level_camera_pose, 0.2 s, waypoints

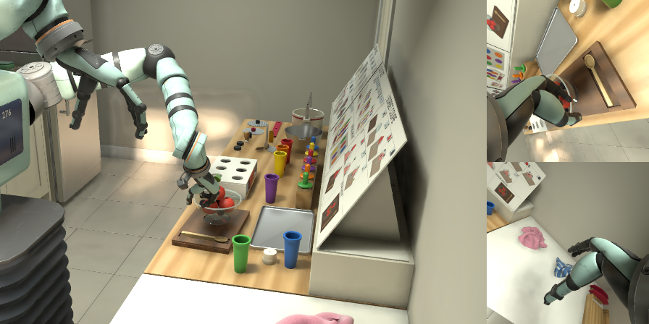R -184 235 725, 0 100 0, 98 0 -18, 81, tips 13 -10 103, 18 89 104, 3 90 105. L -98 602 1243, -44 83 35, -89 -34 -30, 16, tips 13 -19 105, 13 -59 106, 5 -37 63. Base. Camera 697, 1 36 93, 100 -3 0
R454559431500600500598500482081t500500500i500500500m500500500 L475651561456583535411466470016t500500500i500500500m500500500 B500500500

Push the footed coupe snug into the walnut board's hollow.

R454559432500600500598500481081 L476651561456583534411465470019t500501500i499495500 B500499500
